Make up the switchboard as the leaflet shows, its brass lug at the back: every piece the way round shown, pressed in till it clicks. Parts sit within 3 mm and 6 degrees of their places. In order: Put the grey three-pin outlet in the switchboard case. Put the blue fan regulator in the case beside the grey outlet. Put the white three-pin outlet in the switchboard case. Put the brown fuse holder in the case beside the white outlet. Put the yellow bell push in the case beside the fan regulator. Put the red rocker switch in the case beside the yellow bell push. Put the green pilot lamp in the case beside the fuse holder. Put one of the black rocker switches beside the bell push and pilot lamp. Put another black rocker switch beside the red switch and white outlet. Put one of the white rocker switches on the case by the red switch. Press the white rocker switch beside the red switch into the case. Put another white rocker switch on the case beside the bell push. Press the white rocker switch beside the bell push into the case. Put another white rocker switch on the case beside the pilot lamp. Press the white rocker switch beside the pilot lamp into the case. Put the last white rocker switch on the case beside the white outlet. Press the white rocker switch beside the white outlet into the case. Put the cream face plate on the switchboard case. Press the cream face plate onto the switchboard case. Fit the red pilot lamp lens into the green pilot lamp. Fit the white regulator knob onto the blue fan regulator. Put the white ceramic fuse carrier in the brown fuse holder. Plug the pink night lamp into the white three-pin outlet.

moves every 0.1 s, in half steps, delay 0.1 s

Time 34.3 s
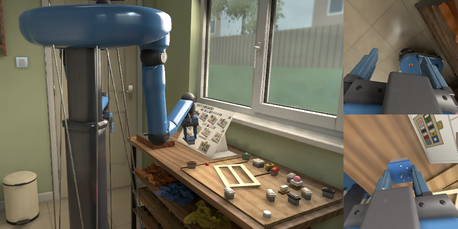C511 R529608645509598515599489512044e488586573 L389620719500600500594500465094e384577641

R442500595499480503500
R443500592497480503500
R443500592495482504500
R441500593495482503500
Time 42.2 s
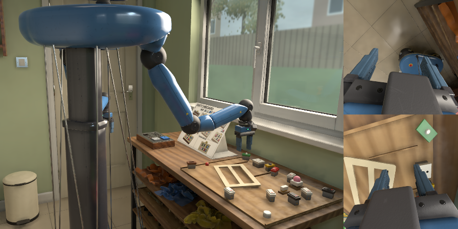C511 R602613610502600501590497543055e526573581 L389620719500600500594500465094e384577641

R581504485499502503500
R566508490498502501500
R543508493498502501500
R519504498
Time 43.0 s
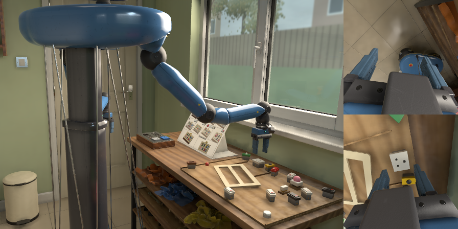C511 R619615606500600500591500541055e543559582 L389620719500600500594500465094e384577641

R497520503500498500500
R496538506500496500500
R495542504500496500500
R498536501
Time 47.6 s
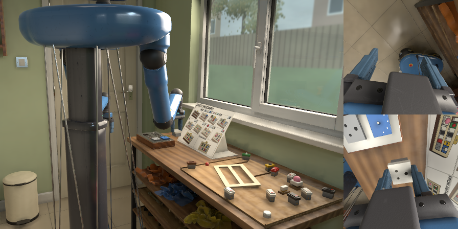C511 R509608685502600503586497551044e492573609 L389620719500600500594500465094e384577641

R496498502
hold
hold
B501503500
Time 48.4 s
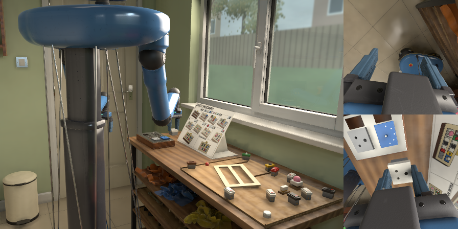C511 R504608690500600501586500551044e487572615 L386620722499600500594501465094e379577644

B517552501
B519557501
B519558500
B518557500
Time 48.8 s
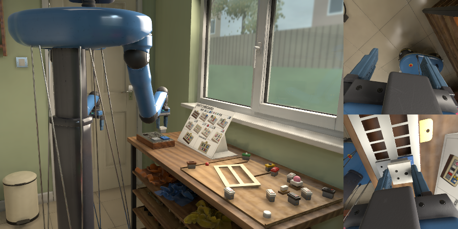C511 R484608705500600500586499551044e469572630 L366620737500600500594500465094e361577659

B517553501
B515547501
B513539501
B509529501
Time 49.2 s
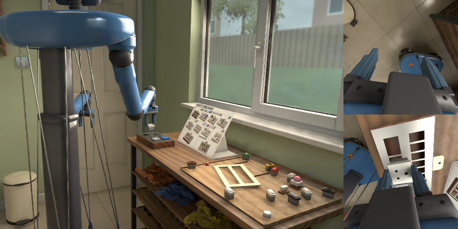C511 R464608721501600500586499551044e449572645 L346621752500600500594500466094e341577674

B505517500
hold
hold
hold
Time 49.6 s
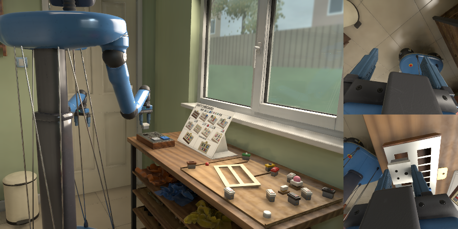C511 R456608727501600500586499551044e442572651 L338621758500600500594499466094e334577679

hold
hold
hold
hold
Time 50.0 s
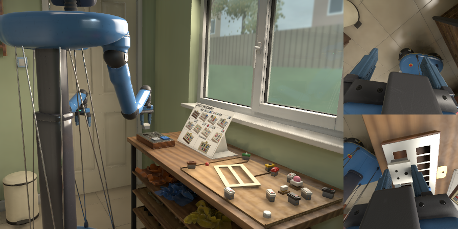C511 R458608726500600500586500551044e442572651 L339620757500600500594500466094e334577679

hold
hold
R500514500
R497528503
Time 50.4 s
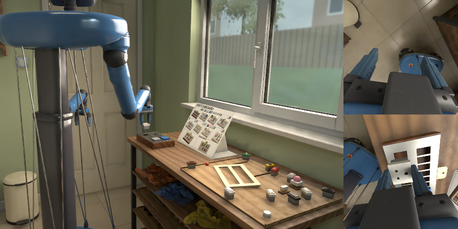C511 R457608726500600500586500551044e442572651 L339620757500600500594500466094e334577679

R497528503
R498520501
R499510498
hold
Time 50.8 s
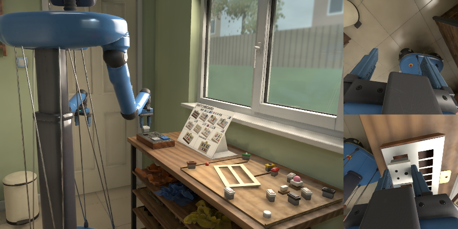C511 R457613727500600500586500551044e442572650 L339620758500600500594500466094e334577679

hold
hold
hold
hold
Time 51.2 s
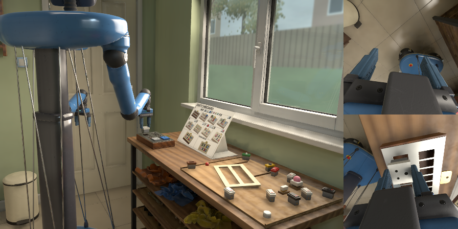C511 R457614726500600500586500551044e442572650 L339620757500600500594500466094e334577679

hold
R501498502
hold
hold
hold
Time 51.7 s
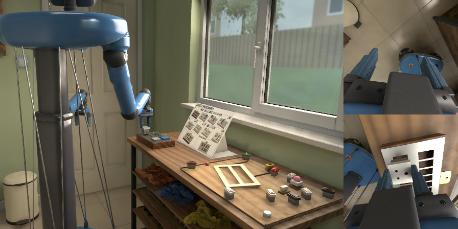C511 R457614727500600500586499551044e442572650 L339620757500600500594500466094e334577679

R499504498498500501500
R501510497
R504514498
R502514499
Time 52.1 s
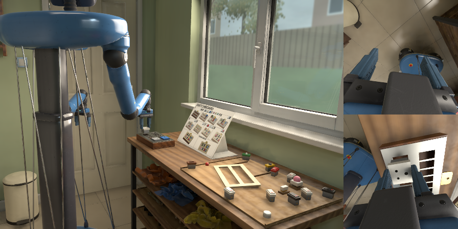C511 R457615727500600499586500551044e442572650 L339620757500600500594500466094e334577679

R502514499
R500514500
R500514500
R500514500
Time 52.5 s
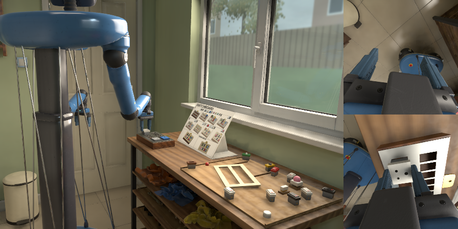C511 R457619727500600499586500551044e442572649 L339620757500600500594500466094e334577679

hold
hold
hold
R500506500
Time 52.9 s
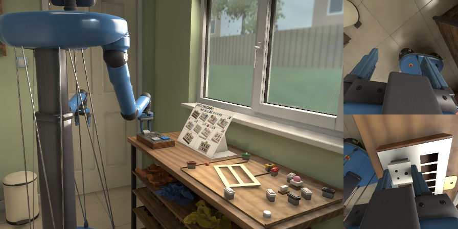C511 R458620727500600499586500551044e442573649 L339620757500600500594500466094e334577679

R500514500
R499518498
R499516498
R500516500
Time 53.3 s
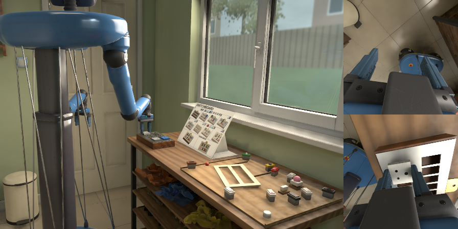C511 R458624726500600499586500551044e442573649 L339620757500600500594500466094e334577679

R500516500
hold
hold
hold
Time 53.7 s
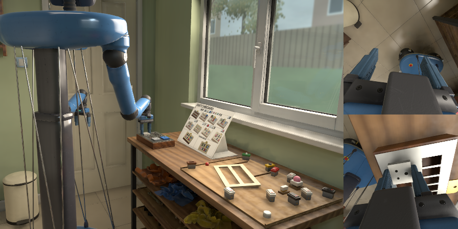C511 R458624726500600500586500551044e442572649 L339620757500600500594500466094e334577679

hold
R497508499
R498502501
R498498501
R498496501
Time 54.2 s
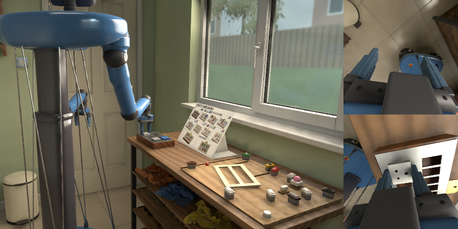C511 R458624726500600500586500551044e442573649 L339620757500600500594500466094e334577679

hold
hold
R498496501500498500515
R498496501500498500511
hold
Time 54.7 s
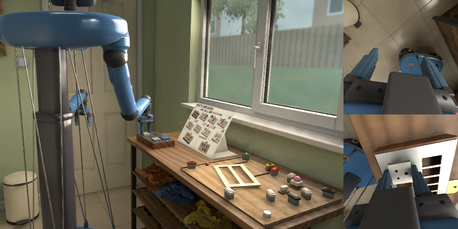C511 R458624727500600500586500551046e442573649 L339620757500600500594500466094e334577679

hold
R501488497502500499500
R505468496506500499500
R513456481508502498500
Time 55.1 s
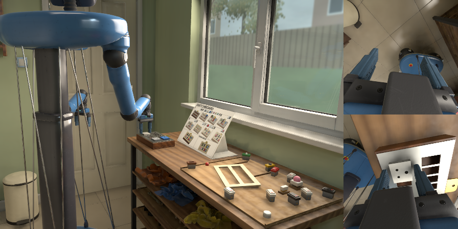C511 R457622727500600501586499552055e442573648 L339620757500600500594500466094e334577679

R526456455505504497500
R538466434504504498500
R545480420504504498500
R550490413503506497500
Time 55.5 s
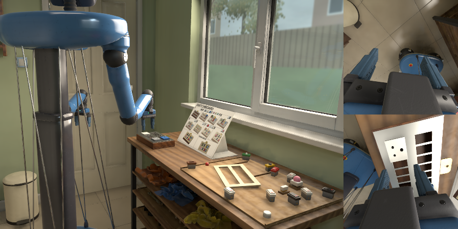C511 R464613716502600506587496549055e443577640 L339620757500600500594500466094e334577679

R551498410502508495500
R550500409502506495500
R552500408502506495500
R552500408502506495500
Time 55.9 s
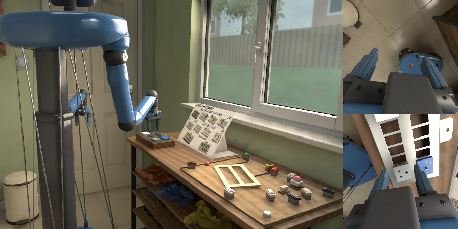C511 R475612696505599509589491545055e442583625 L339620757500600500594500466094e334577679

R552502408500506496500
R552502408497506495500
R552500408497508495500
R552500408498508496500
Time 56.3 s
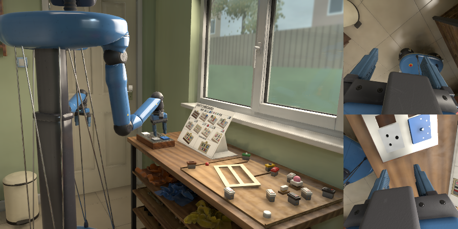C511 R487613676509599509590488541055e439586612 L339620757500600500594500466094e334577679

R551500406497506497500
R551500406494506496500
R551502406494506496500
R552500408497506497500
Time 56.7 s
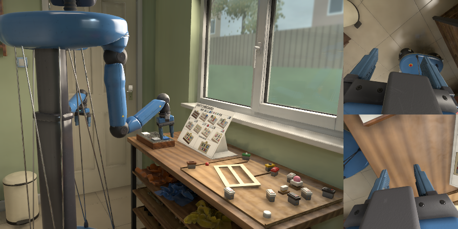C511 R498612655512599506592487537055e436586605 L339620757500600500594500466094e334577679

R552500408497506497500
R552500408495508498500
R551500406495508498500
R551500406495506498500
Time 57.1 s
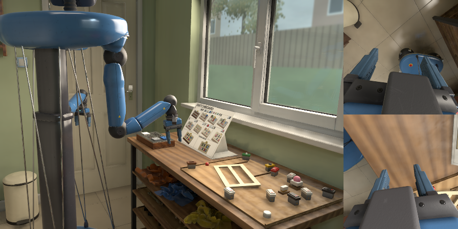C511 R509612635513599504594487532055e434586603 L339620757500600500594500466094e334577679

R551500406496506500500
R552500408496506500500
R552502408496506500500
R550502411496506502500
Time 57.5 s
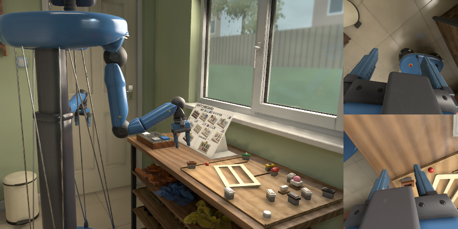C511 R520612615513599501595487528055e439586603 L339620757500600500594500466094e334577679

R546502417496506502500
R539506427497506503500
R531512442499504507500
R518510463500502509500
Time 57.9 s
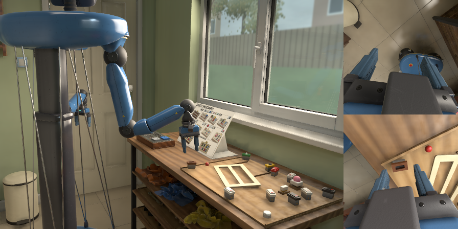C511 R529614598510599499596490524055e448585602 L339620757500600500594500466094e334577679

hold
R501500497
hold
hold
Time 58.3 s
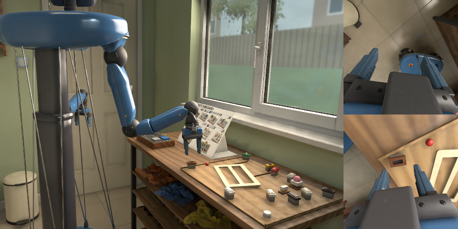C511 R531615595507600499597493524055e452584600 L339620757500600500594500466094e334577679

R497516503501504502500
R494534505501506506500
R495542503502504508500
R496542502501502506500
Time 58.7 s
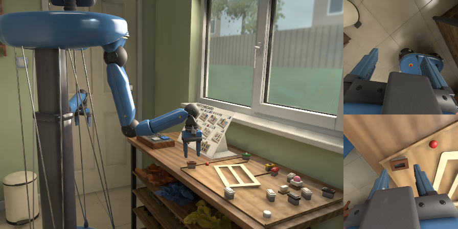C511 R530620595504600499598496521055e451584601 L339620757500600500594500466094e334577679

R498536501500500504500
R498530501
R500516500501500502500
R500504500
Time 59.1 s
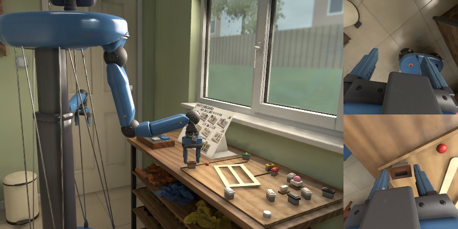C511 R529627596501600500598499521055e451584601 L339620757500600500594500466094e334577679

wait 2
R500500500500500500460
R500500500500500500460
R500500500500500500460
R499498498500500500460
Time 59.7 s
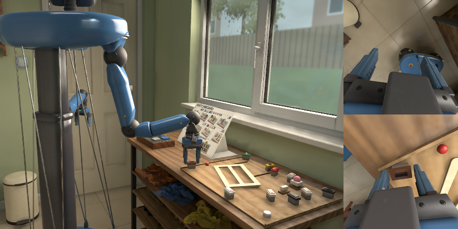C511 R530627596500600500598500521049e451584601 L339620757500600500594500466094e334577679

R499498498500500500490
R500500500500500500490
R501488502499500498490
R501464502498500492500
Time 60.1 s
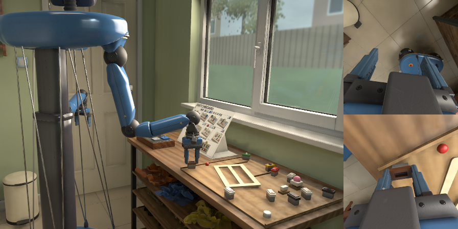C511 R530627595500600500598500521044e451584601 L339620757500600500594500466094e334577679

R500442509499498483500
R495432522501498478500
R485436544502498479500
R475448566503496488500
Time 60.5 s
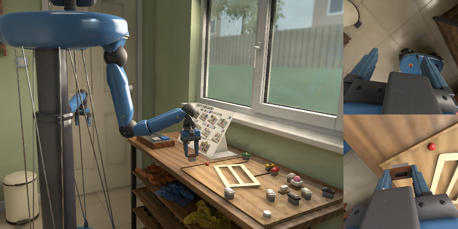C511 R529616598512599499597488522044e447585601 L339620757500600500594500466094e334577679

R468466583504494494500
R464484594504492498500
R460494600505492502500
R457500599508494503500
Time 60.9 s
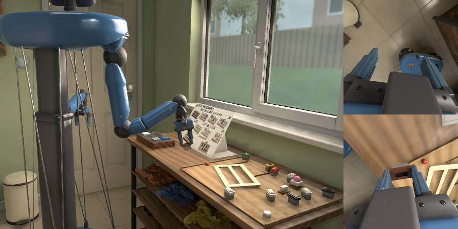C511 R523608615519598502595481526044e441586603 L339620757500600500594500466094e334577679

R457500599507494501500
R458500601505492502500
R458502601506492504500
R458502601506492504500
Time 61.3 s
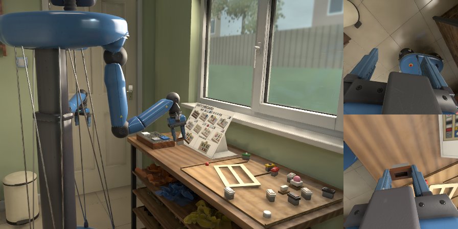C511 R513608637518598506594481530044e438586604 L339620757500600500594500466094e334577679

R456502601506492504500
R456502601504494505500
R456500601504494505500
R458500601504492505500
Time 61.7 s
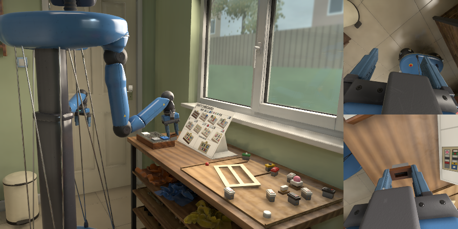C511 R504608660515598510592482534044e440586608 L339620757500600500594500466094e334577679

R458500601503492505500
R458500601501492506500
R457500599501494506500
R456500600501494506500
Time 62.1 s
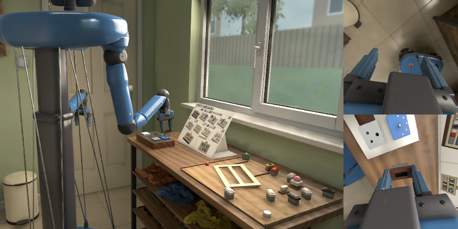C511 R494608682511599512591485539044e444584617 L339620757500600500594500466094e334577679

R456500600498492505500
R456500600496492506500
R457500599496494506500
R457500599495494504500
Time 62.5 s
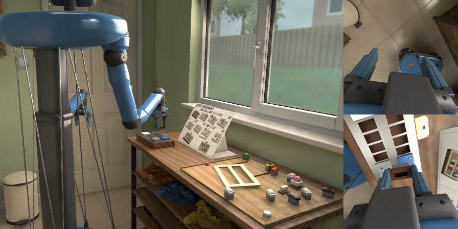C511 R485608703506599511589490544044e447580631 L339620757500600500594500466094e334577679

R458500596494494505500
R461500593494494505500
R463504587495494503500
R465508578495494503500
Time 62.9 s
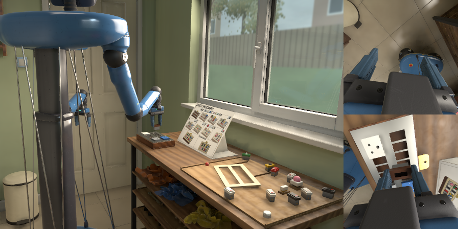C511 R476609724502600506587495549044e449572648 L339620757500600500594500466094e334577679

R474516558495496503500
R486526531495498503500
R496524511495498503500
R501512502498500501500
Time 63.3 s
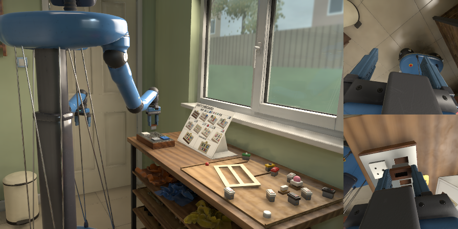C511 R470613737501600501586499551044e449564660 L339620758500600500594500466094e334577679

hold
R499498498
hold
R499504498
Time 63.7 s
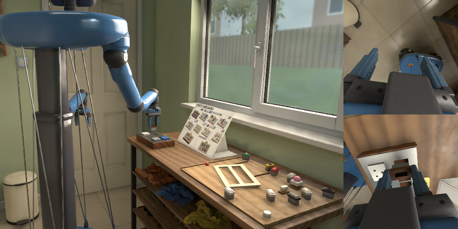C511 R470614737500600500586500551044e449563661 L339620757500600500594500466094e334577679

R502514499
R504520498
R502518499
R500516500
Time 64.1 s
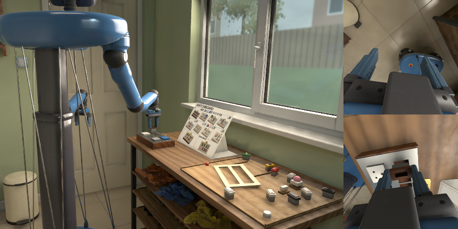C511 R470617737500600500586500551044e449563660 L339620757500600500594500466094e334577679

R500516500
R500512500
hold
hold
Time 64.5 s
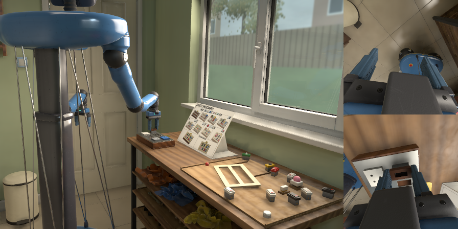C511 R470620738500600500586500551044e449563660 L339620757500600500594500466094e334577679

hold
R499508498
R499516498
R499518498
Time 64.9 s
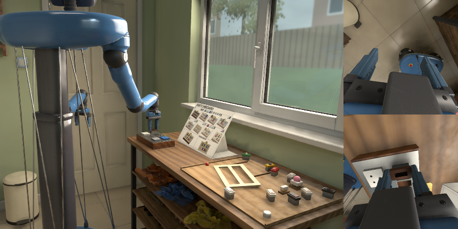C511 R470621738500600500586500551044e449563660 L339620757500600500594500466094e334577679

R499518498
R499520498
R498522496
hold
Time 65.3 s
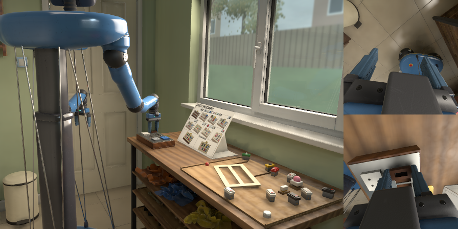C511 R470624738500600500586499551044e449563661 L339620757500600500594500466094e334577679

hold
hold
hold
R498504496
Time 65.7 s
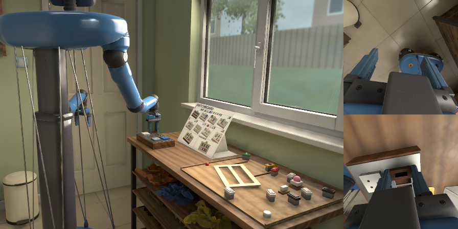C511 R470625738501600500586499551044e449563660 L339620757500600500594500466094e334577679

R498500496
R498496496
hold
R498494496
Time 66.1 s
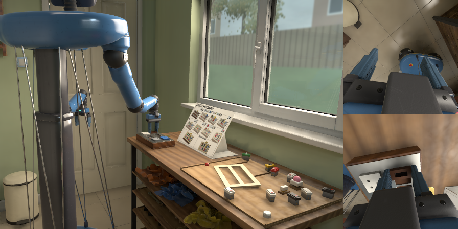C511 R470625738500600500586499551044e449564660 L339621758500600500594500466094e334577679

hold
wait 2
R499494498498500501514
R499494498498500501511
hold
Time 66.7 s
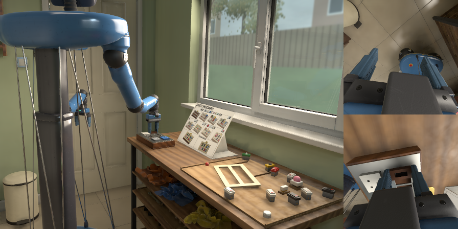C511 R470625737500600500586500552044e449563660 L339620758500600500594500466094e334577679

hold
hold
hold
R500490500
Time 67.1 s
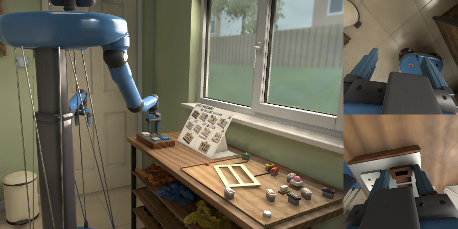C511 R470624737500600500586500552055e449563660 L339620757500600500594500466094e334577679

R500470500
R500454500
R500446500
R500456500
